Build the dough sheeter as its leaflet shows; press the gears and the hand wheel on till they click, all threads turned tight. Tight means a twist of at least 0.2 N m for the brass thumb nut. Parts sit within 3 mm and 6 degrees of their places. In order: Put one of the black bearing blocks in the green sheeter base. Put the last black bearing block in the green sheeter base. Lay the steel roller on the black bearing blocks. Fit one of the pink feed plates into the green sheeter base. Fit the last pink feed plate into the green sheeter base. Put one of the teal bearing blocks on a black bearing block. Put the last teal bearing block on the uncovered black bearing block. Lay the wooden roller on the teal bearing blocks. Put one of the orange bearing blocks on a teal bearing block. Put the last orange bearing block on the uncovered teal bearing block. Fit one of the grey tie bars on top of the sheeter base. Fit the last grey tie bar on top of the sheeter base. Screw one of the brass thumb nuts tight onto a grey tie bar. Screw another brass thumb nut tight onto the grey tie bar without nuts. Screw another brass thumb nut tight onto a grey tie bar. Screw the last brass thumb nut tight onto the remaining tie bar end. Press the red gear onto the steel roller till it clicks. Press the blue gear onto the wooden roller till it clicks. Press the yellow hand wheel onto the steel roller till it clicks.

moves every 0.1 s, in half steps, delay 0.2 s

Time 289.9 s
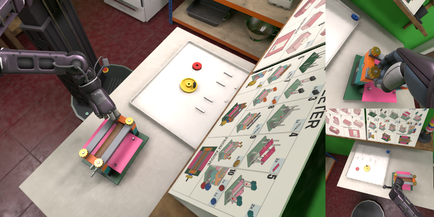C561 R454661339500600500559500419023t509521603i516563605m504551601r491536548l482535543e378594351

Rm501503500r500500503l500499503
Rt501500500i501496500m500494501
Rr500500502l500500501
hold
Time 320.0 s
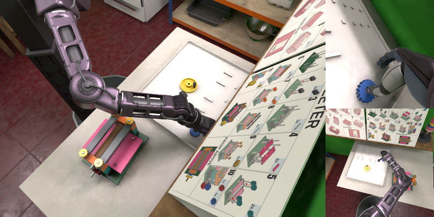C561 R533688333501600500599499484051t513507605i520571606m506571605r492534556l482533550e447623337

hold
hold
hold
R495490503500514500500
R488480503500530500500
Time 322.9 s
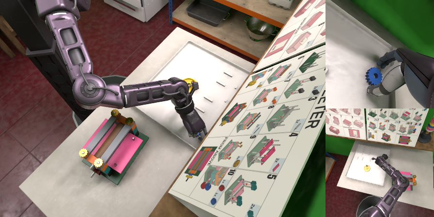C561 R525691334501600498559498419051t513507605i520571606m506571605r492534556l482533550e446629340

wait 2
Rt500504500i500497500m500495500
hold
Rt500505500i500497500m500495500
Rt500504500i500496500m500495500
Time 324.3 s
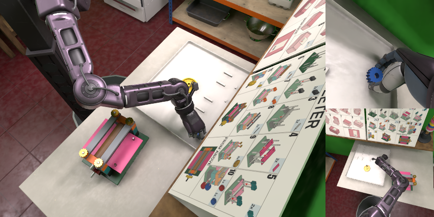C561 R525692334501600498559498419034t513513605i520559606m505560605r492534556l482533550e446629340

R499486503t503530490m499487495r500500497
R499464503t503530490i498484495m499485495l501500498
R497442504504498498500r500500498
R492434506509492491500r500500498l501500498
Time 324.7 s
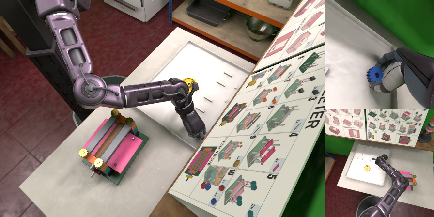C561 R525690334501600498559498419030t513517604i520559605m505559605r492534553l482533548e446628339

R487440511516488483500
R485450514523486478500t503531489i497483495m500485494r500500498l500500498
R485456516526484476500t504535486i497481494m500483493r500500498l500500498
R486460518526482476500t505538484i496479493m500481492r499500498
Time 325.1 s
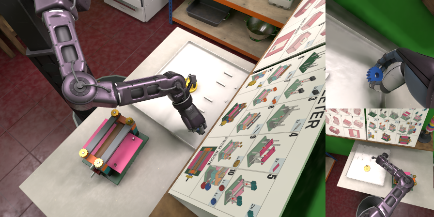C561 R524677336511599508564499423029t513517604i521559605m505559605r492534551l483533546e440616333

R487462520527482478500t505540482i496478492m500480491r499501498l500501499
R487462520530482479500
R486462518531482481500l500501499
R486462518531482481500
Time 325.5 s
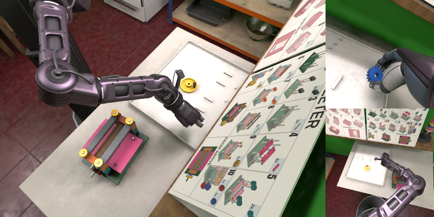C561 R522670339523594526572502431029t513517604i520559605m506559605r492534549l482533544e437595329

R486462518532482483500
R485462516532484483500r500501499l500501499
R485464516532484484500
R486464518532482484500
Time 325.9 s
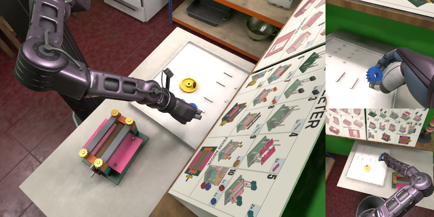C561 R519663343530583548581505441030t513517605i520559605m507559605r491535548l482534543e434585330

R489464519533482486500
R489464519533482486500
R489466519534482488500
R489464519535482490500
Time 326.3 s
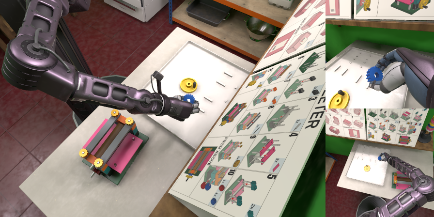C561 R517655347531566569587509452030t513517605i520559605m507559605r491535547l482535542e431584329

R491464518533484491500
R489464519534484492500
R489466519535482494500
R490466520535482494500
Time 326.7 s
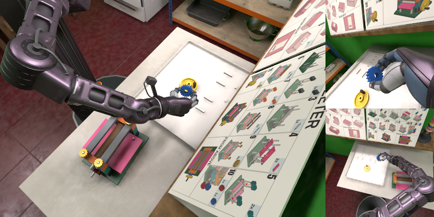C561 R515647350526546585593512465030t513517605i520559605m507559605r491535547l482535542e431584329

R492466520535482494500
R490466520536484496500
R490466520537484498500
R490466520535484499500
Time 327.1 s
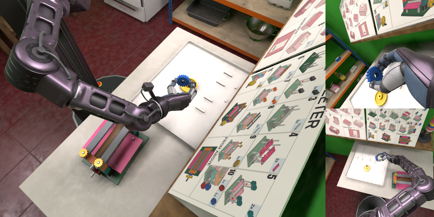C561 R512639354516523596597515481030t513517605i520559605m507559605r491535547l482535542e432587329

R494472516529486499500
R496486511
Rt506540482i498478493r500501499
hold
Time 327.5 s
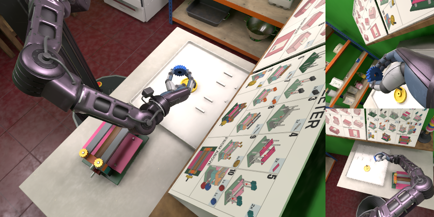C561 R510633357506501600598517494030t513517605i520559605m507559605r491535547l482535542e433591329

hold
hold
hold
R501500502t505534487i495483494m498483493
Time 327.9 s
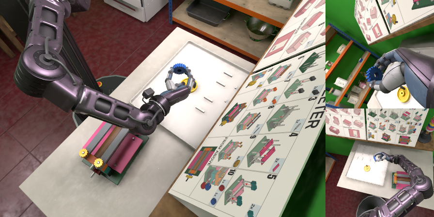C561 R510633358506501600598517494029t514517605i523558606m507559605r492536547l482535542e433591329

Rt504530490i495485495m498485494
hold
hold
B499499497
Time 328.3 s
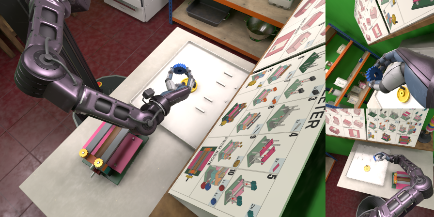C561 R511633358506501600598517494030t516517605i521559606m506559605r492536547l482535542e433591329

B497495486
B493490471
B490485457
Rt500530490m499487495 B487481445
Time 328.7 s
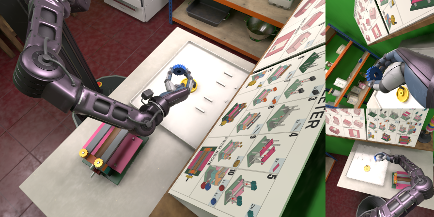C561 R506633352510501599598517490030t516517605i520559606m505558605r492536547l482535542e427591325

R496498502 B485478436
B482476429
B482476427
B482475426
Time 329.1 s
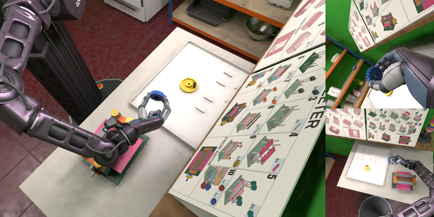C561 R486633327525501597595517475029t515517605i520559606m504558605r492536547l482535542e400591313

B483477431
Rt500529490 B485479438
B487482446
B490486459
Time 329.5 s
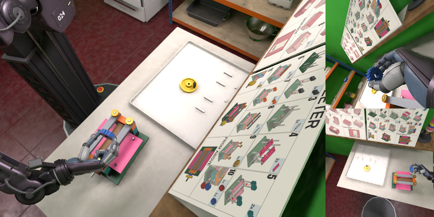C561 R452633300545501589588517455029t515517605i520559605m504558605r492536547l482535542e366591305

B494491473
B498496488
hold
hold
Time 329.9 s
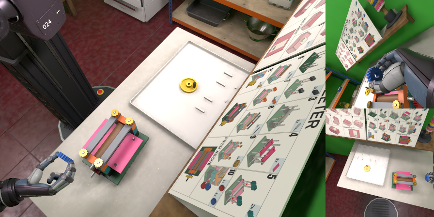C561 R433633290555501584582517446029t514517604i520559605m504558605r492536547l482535542e352591303

hold
Rt500529490m501486495
hold
hold
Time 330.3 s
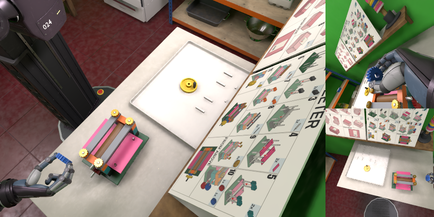C561 R434633290555501584582517446029t514517604i520559605m504558605r492536547l482535542e352591303

hold
R501502502
R501514502e500518500
R501532502e500536500
